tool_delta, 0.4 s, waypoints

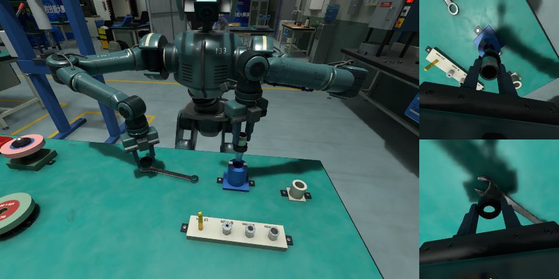R -226 457 510, 1 100 -1, 86 0 51, 41. L 98 322 463, -1 100 0, 89 1 45, 31. Base. Camera 515, 0 58 82, 100 -1 0

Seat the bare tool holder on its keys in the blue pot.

R500500499500500500489 L499500541500500500488 B500500500
